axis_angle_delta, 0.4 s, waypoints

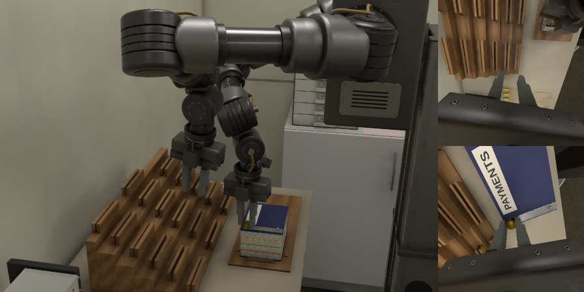R 310 57 109, 0 0 -100, -99 16 0, 19. L 408 195 259, 13 -8 -99, -98 15 -14, 28. Base. Camera 101 1290 830, 21 -90 -38, -98 -22 0

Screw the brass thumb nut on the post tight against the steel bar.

right position: 0.0 0.0 0.0; rotation: 0.00 0.00 -1.00 44.5; gripper: 0.0
left position: 0.0 0.0 0.0
base: 0.0 0.0 0.0
